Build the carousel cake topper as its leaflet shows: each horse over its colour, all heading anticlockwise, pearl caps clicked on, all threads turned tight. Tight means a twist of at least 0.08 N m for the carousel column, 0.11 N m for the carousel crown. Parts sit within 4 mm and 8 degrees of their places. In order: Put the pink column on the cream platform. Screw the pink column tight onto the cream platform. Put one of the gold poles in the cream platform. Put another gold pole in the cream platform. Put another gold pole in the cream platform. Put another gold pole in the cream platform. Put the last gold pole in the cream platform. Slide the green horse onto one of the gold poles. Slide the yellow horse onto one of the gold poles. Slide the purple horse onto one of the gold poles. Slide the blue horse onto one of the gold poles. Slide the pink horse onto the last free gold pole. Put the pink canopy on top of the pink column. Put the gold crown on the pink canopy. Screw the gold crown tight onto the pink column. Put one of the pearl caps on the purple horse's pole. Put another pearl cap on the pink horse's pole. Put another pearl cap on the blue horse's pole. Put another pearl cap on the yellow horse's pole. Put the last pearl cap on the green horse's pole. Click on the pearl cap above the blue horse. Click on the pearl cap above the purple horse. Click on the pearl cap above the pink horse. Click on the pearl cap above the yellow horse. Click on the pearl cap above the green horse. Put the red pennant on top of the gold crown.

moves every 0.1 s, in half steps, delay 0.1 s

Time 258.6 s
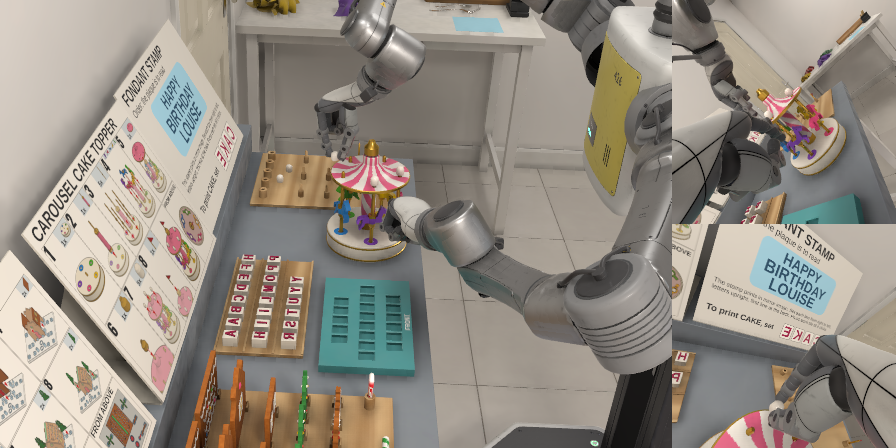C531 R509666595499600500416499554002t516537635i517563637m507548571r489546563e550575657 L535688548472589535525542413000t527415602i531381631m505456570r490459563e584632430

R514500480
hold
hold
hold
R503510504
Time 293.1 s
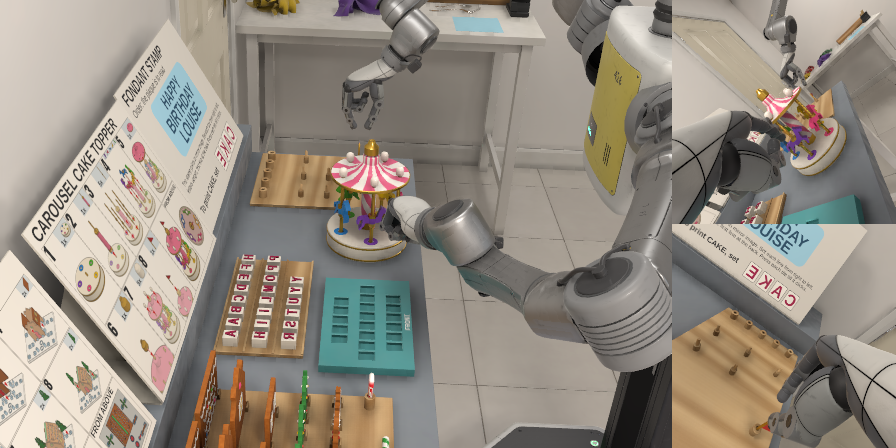C531 R524689676499600498400499504006t516534634i517566635m507547580r489544571e605587719 L534688549472589535525542413000t527415602i531381631m505456570r490459563e584632430

R504538509
R502534501t500501500
R503528499
R503522499
R503518499
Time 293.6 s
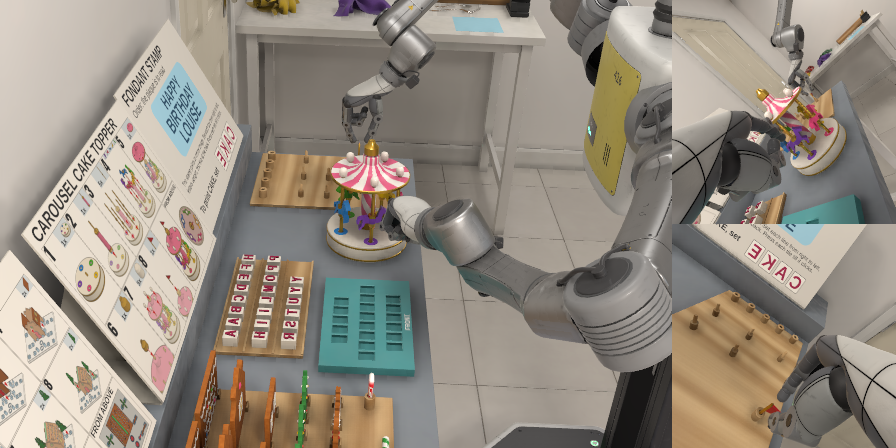C531 R524698678500600498400500504006t516535634i517566636m507547580r489544572e601591718 L534688549472589535525542413000t527415602i531381631m505456570r490459563e584632430

R501514498
R503508499
hold
hold
hold
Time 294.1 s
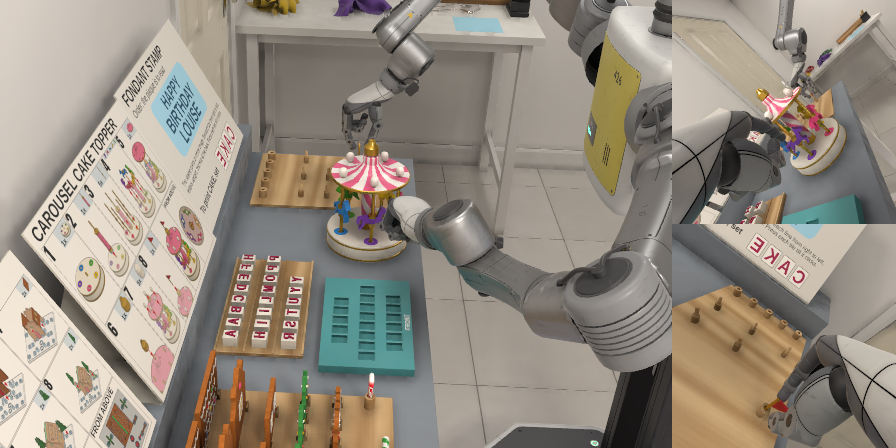C531 R524701678500600498400500504006t516535634i517566636m507547580r489544572e600592718 L534688549472589535525542413000t527415602i531381631m505456570r490459563e584632430

hold
R501498498
R499498497
R500498496
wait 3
Rt500502500i500497500
R502496501t501505500i501494500
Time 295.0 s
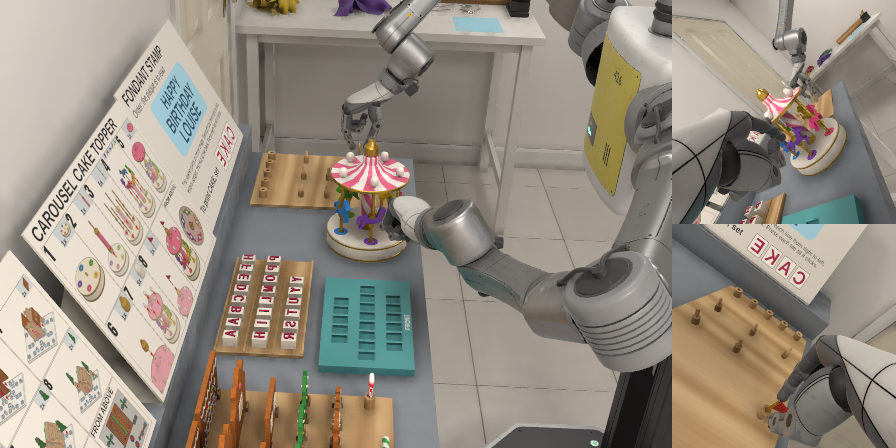C531 R524701678500600498400500504006t516535634i517566636m507547580r489544572e599592718 L534688549472589535525542413000t527415602i531381631m505456570r490459563e584632430

Ri501494500
Rt501504500i501494500
Rt501504500i501494500
Rt501504500i501495499
R501490498t501504500i500497499
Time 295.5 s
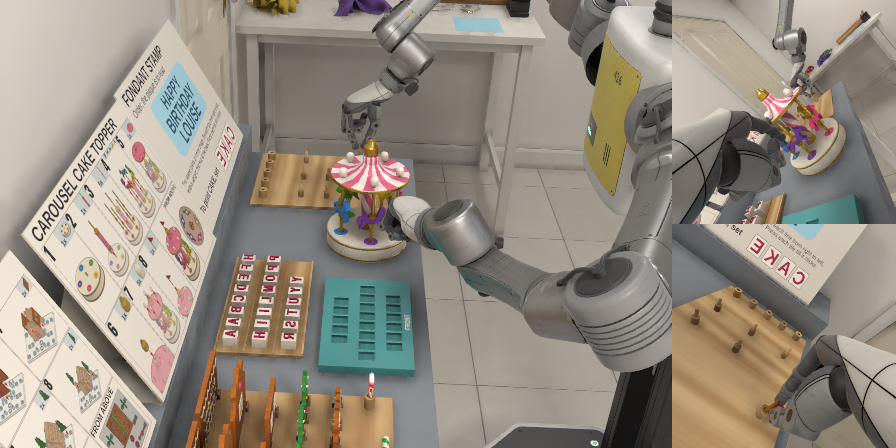C531 R524701678500600498400500504000t517540634i518559636m507547580r489544572e600592718 L534688549472589535525542413000t527415602i531381631m505456570r490459563e584632430

R501468498t500502499i500495498r500500499
R504442497t500505498i501492498m500500497r500500497
R505424496t500505498
R504416479500502500500t500506498m500500496r500500497e526468497
R500414446500506500500t500506498m500500497r500500497e501466489
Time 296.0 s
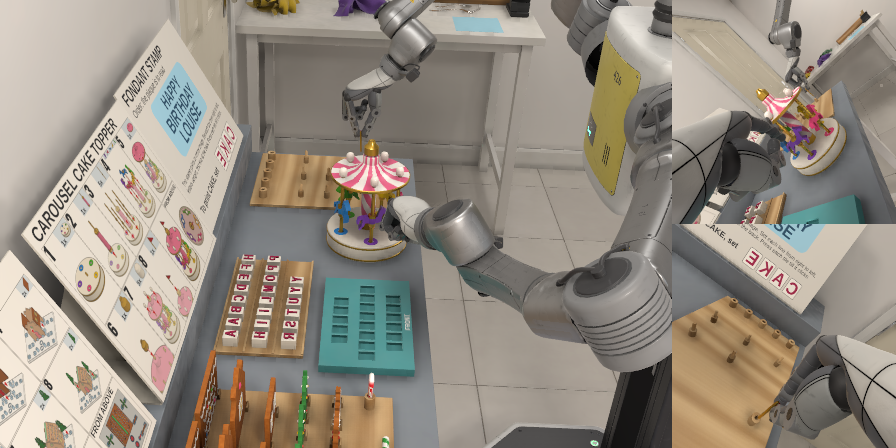C531 R524691678500600498400500504000t517541634i518557636m507547578r489544569e605588719 L534688549472589535525542413000t527415602i531381631m505456570r490459563e584632430

R501418411501508498500m500500497r500500497e472464479
R502426386501510498500i501495498m500500497r500500497e444460465
R502434373501510498500
R504438369501508498500t501506498m500501498r500501498
R504440369501508498500
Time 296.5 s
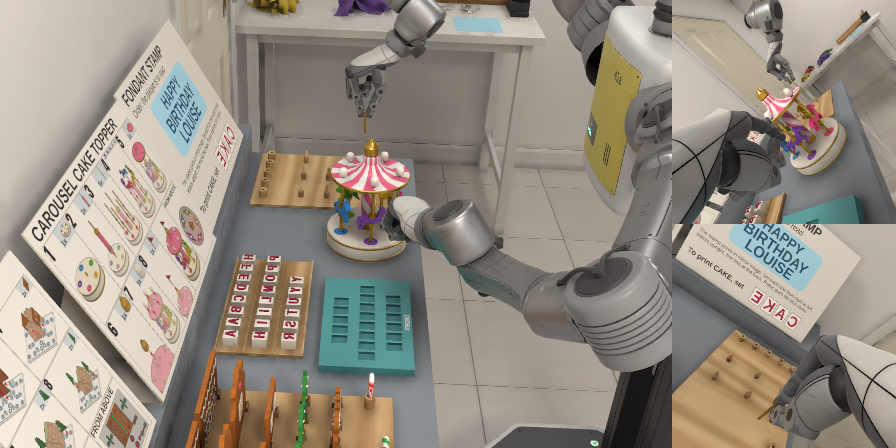C531 R524670653500600498401500512000t517540634i519554635m507547573r489544565e594576710 L534688549472589535525542413000t527415602i531381631m505456570r490459563e584632430

R504440369503508499500e406448416
R504438369503508499500e409444402
R503436371501508498500e422444398
R504436374501508498500e433448394
R503436378500508500500e444452393
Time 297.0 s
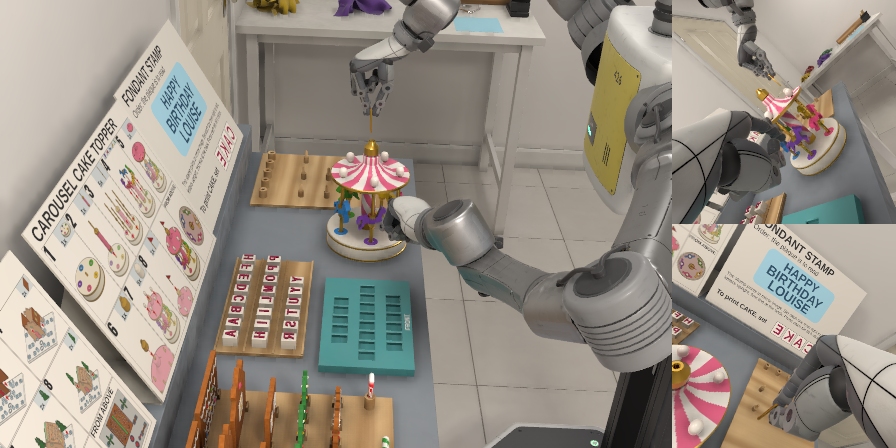C531 R525654620501600500402501520000t517539635i519554635m507548572r489545564e574562685 L534688548472589535525542413000t527415602i531381631m505456570r490459563e584632430

R503440392500506500500
R504450417
R504466448500502500500
R503484477t502508498i500498500
hold
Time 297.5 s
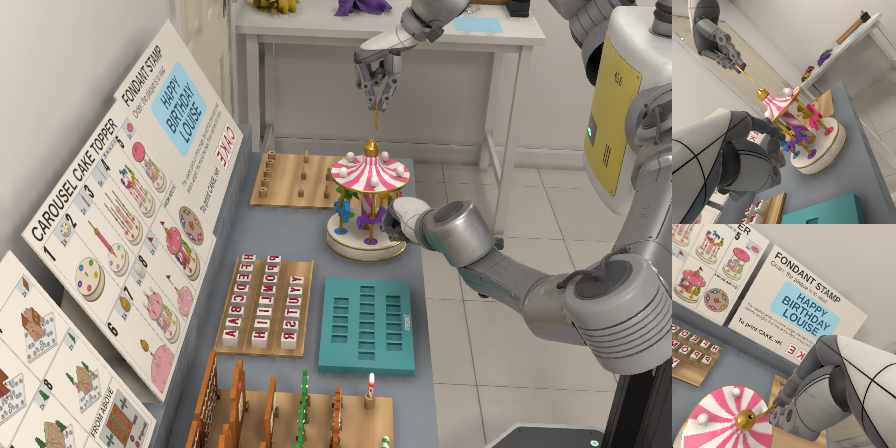C531 R525642597501600501403500524000t517539635i519554635m507548572r489545564e568555668 L534688548472589535525542413000t527415602i531381631m505456570r490459563e584632430

hold
R501498503
R502502501501500503500
R504516502503506515500
R505526503508508524500
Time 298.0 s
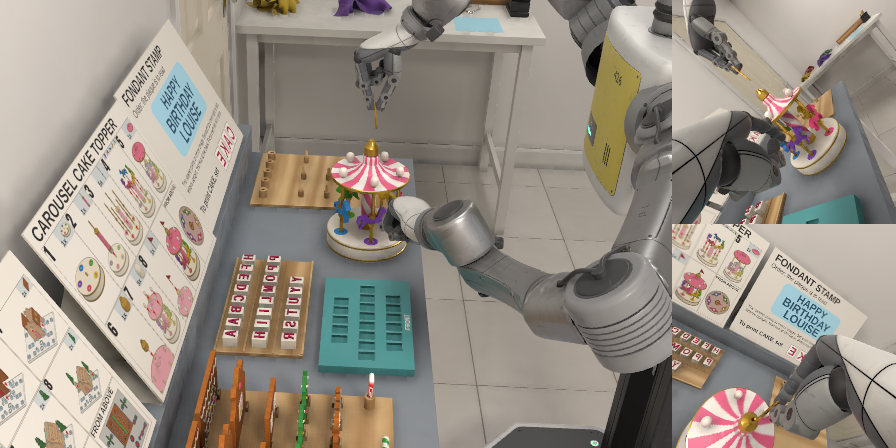C531 R525643597499600501403499524000t517542634i518557636m507548572r489545564e567555667 L534688548472589535525542413000t527415602i531381631m505456570r490459563e584632430

R505528503507506522500
R504526502504504513500
R503526504e484508478
R503522504e488508485
R503512504
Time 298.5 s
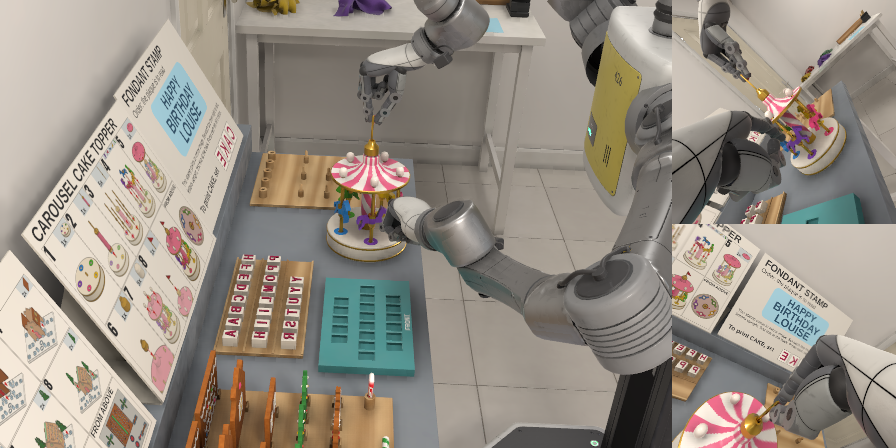C531 R525650598486599505405485528000t517542634i518557636m507548572r489545564e563555659 L534688548472589535525542413000t527415602i531381631m505456570r490459563e584632430

hold
hold
hold
hold
hold
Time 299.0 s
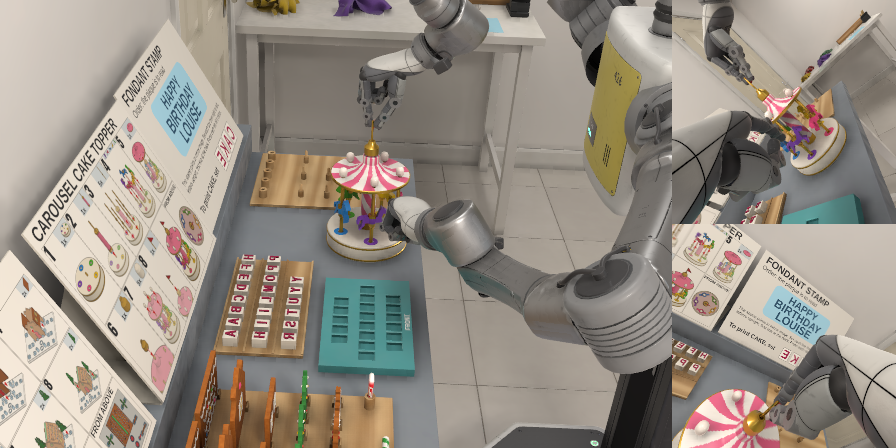C531 R525651598486599505405485528000t517542634i518557636m507548572r489545564e563556659 L534688548472589535525542413000t527415602i531381631m505456570r490459563e584632430

R503500504
hold
hold
R503498504
Rt500502499i500498499
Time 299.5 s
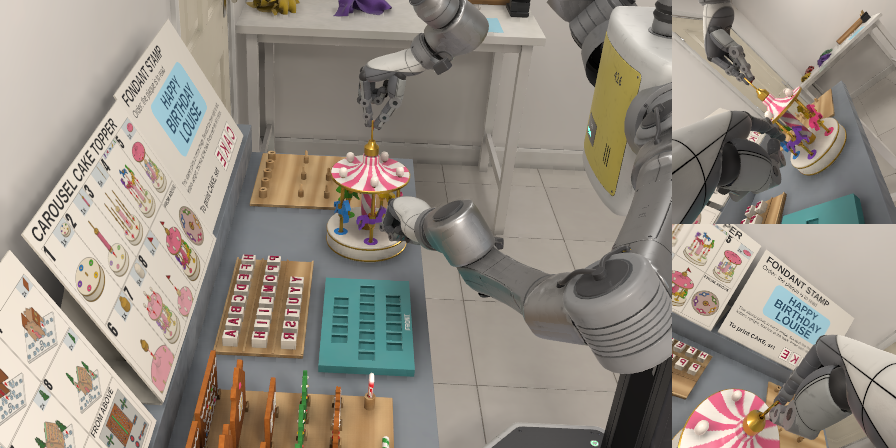C531 R525651598486599505405486528000t517542634i518557636m507548572r489545564e563556659 L534688548472589535525542413000t527415602i531381631m505456570r490459563e584632430

Rt500499500i500501500
hold
Rt500499500i500501500
Rt500499500i500501500
Rt500498500i500502500
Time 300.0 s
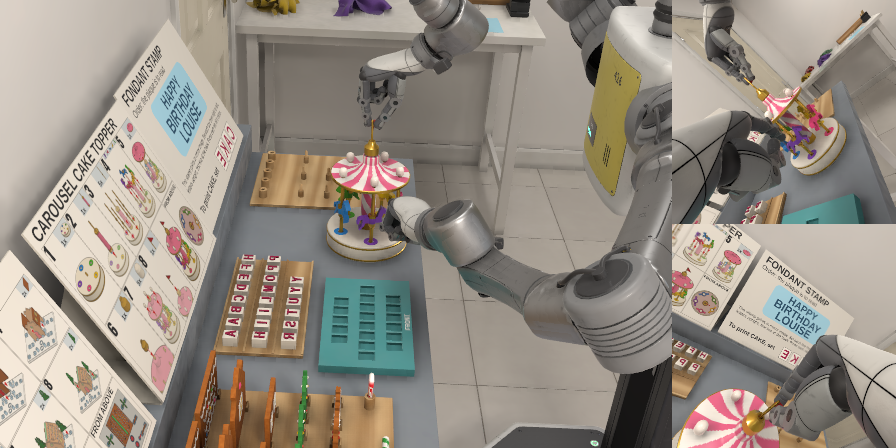C531 R525651598486599505405486528000t517540634i518559636m507548572r489545564e563556659 L534688548472589535525542413000t527415602i531381631m505456570r490459563e584632430

Rt499495500i499506500m500500501r500500501
Rt499493500i499509500m500500502r500499504
Rt499495500m500500502r500499505
Ri499504500m500500502r500499505
Rt500501500m500500502r500500504
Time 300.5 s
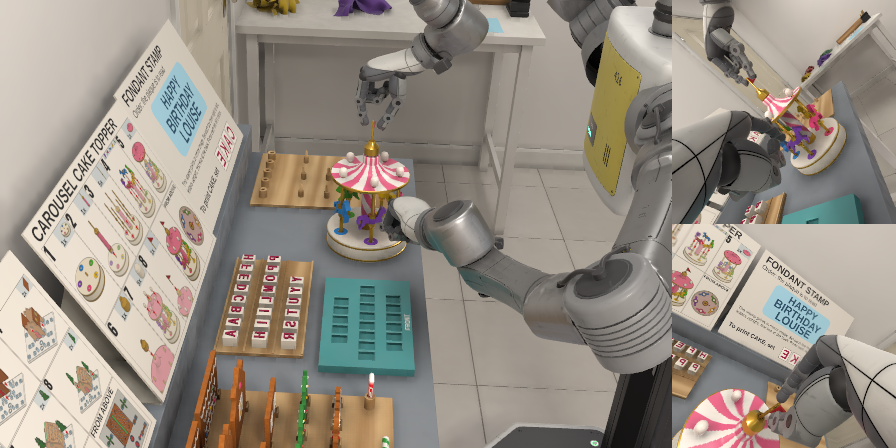C531 R525651598486599505405486528008t516534634i517567636m507548574r489544568e563556659 L534688548472589535525542413000t527415602i531381631m505456570r490459563e584632430

Rt500501500m500500502 L502498501
R504482502m500500502 L500486487499500497500
R504458502m500500502 L498472465500502496500
R508446511498496499500m500500502 L496454442498504495500
R514448525497492496500m500500502 L492444427497506492500
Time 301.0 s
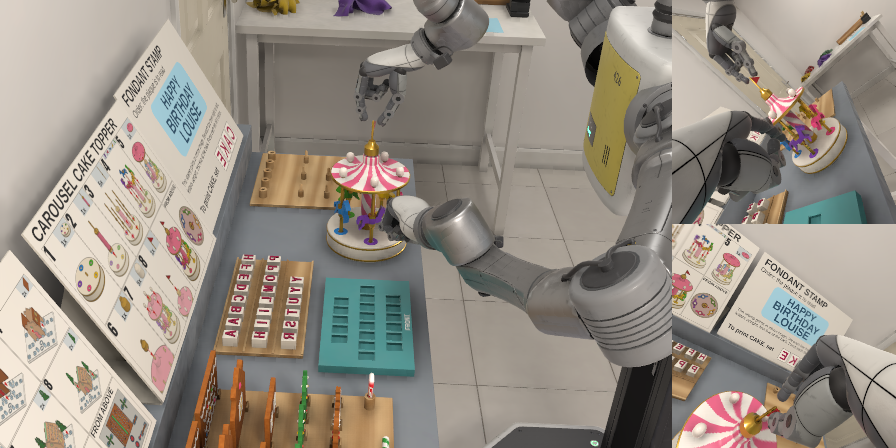C531 R525646598486599505405486528007t516534634i516567636m507548577r489544571e567553663 L534684543474590536525542413000t527415602i531381631m505456570r490459563e588622427

R530458556497486492500m500500502 L492438419496508489500
R545466588497478487500e586508627 L488436418496508489500e539380498
R557472608497474485500m500499501e611526648 L488436418496506489500e541406498
R560472611497476485500m500499501e623542650 L491438417496506489500
R551476593497480487500e609546616 L492438415496506489500
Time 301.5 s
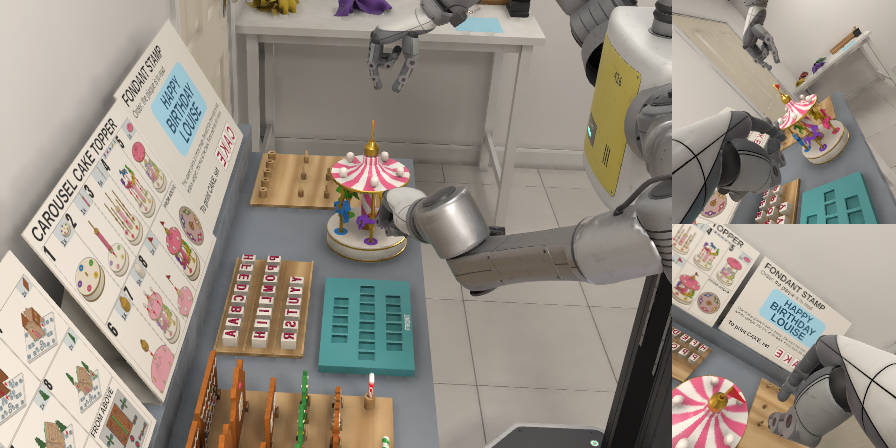C531 R534637616495600501401495512007t516534634i516567636m507547580r489544571e590557694 L532669522483592535523538410000t527415602i531381631m505456570r490459563e600596426

R538480566497486492500 L490440414496508489500
R522488536 L490450423496506489500
L491462439496504491500
R502498501501500498500 L494476463
L497490485499502497500
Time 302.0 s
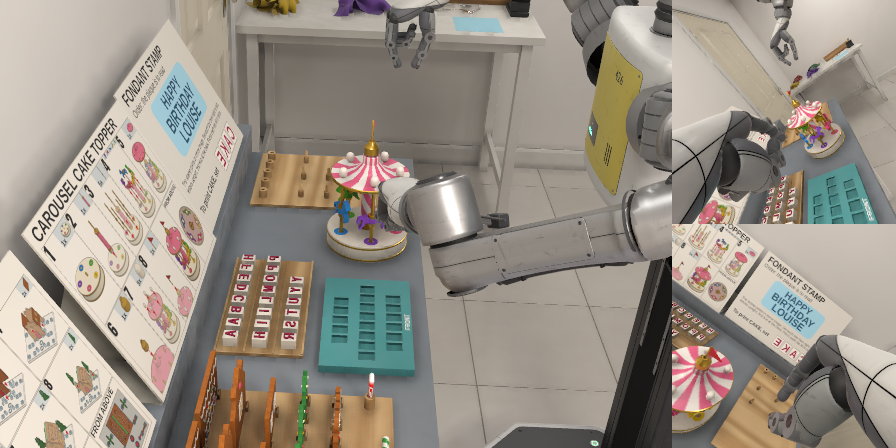C531 R541633628499600499400499504006t516534634i516567636m507547580r489544571e602562705 L530657505491594534521535409000t527415602i531381631m505456570r490459563e608591425

hold
hold
hold
hold
hold
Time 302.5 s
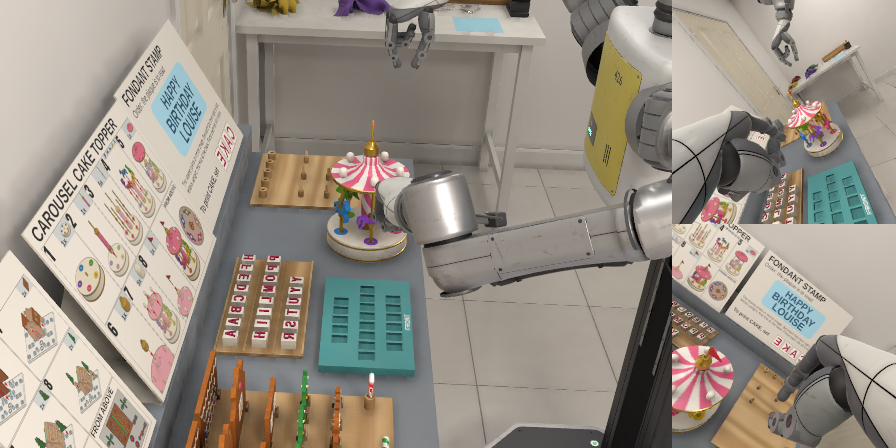C531 R541633628500600499400500504006t516534634i516567636m507547580r489544571e602562705 L530656503492594534521535409000t527415602i531381631m505456570r490459563e608591425

hold
hold
hold
hold
hold
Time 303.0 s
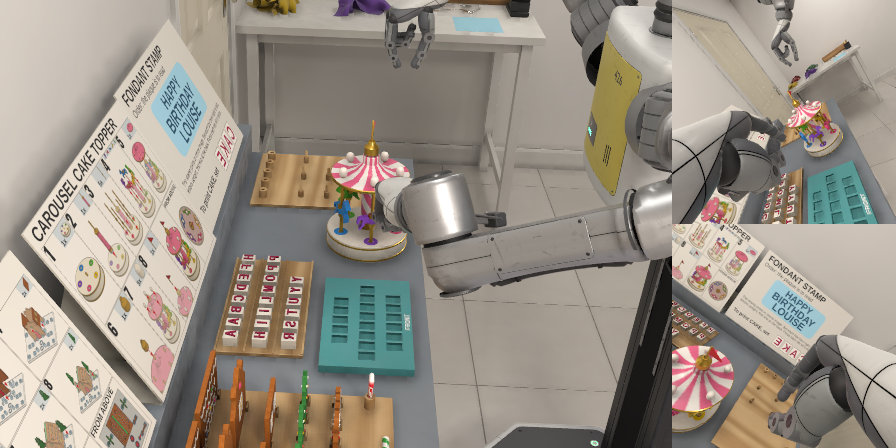C531 R541633628500600500400500504006t516534634i516567636m507547580r489544571e602562705 L530656503492594534521534409000t527415602i531381631m505456570r490459563e608591425

hold
hold
hold
hold
hold
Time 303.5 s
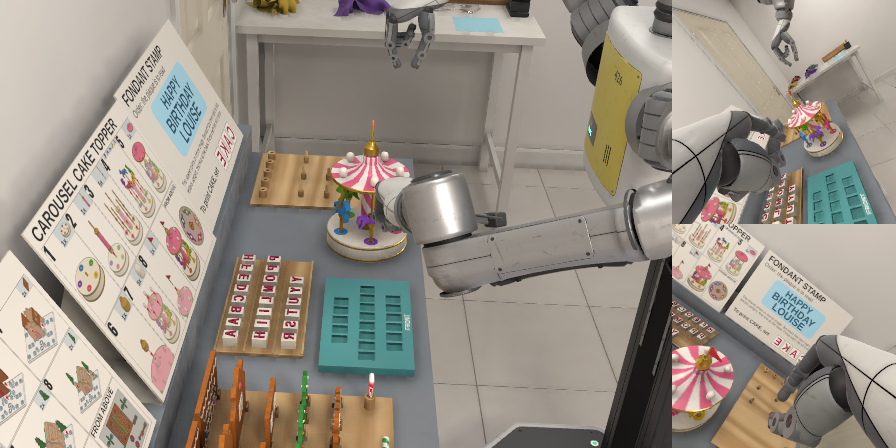C531 R541633628500600500400500504006t516534634i516567636m507547580r489544571e602562705 L530656503492594534521534408000t527415602i531381631m505456570r490459563e608591425

done
